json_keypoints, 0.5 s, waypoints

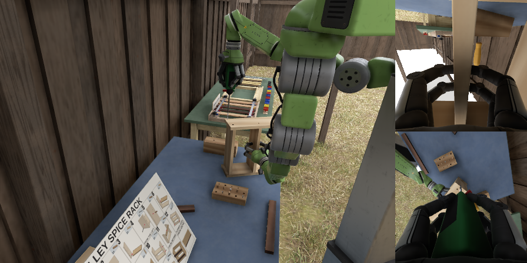R 600 137 474, -2 1 -100, 84 54 -2, 18, tips 20 -16 145, 18 18 145, -18 18 146, -18 -18 145. L 607 -22 139, 99 -13 1, 13 99 0, 9, tips 19 12 130, 18 -13 130, -18 -13 131, -18 13 130. Base. Camera -431 646 790, 85 -30 -43, -32 -95 3
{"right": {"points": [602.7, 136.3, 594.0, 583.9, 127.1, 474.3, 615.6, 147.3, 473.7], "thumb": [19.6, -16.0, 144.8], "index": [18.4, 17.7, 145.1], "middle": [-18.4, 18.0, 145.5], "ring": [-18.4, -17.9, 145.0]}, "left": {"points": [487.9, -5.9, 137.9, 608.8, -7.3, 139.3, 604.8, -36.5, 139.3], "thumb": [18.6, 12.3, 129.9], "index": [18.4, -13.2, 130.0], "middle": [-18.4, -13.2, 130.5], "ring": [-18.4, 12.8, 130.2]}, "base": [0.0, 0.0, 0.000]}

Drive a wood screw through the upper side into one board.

{"right": {"points": [588.7, 104.8, 584.8, 580.5, 99.8, 464.7, 602.1, 107.5, 465.1], "thumb": [18.3, 11.9, 129.8], "index": [19.4, -24.3, 117.2], "middle": [-18.4, -23.9, 119.5], "ring": [-18.4, 23.2, 119.9]}, "left": {"points": [488.1, -6.4, 138.8, 608.3, -12.8, 139.2, 605.6, -32.6, 139.2], "thumb": [18.5, -7.9, 113.8], "index": [18.4, 18.7, 94.0], "middle": [-18.4, 20.5, 102.2], "ring": [-17.4, -19.3, 108.1]}, "base": [0.1, 0.2, 0.000]}
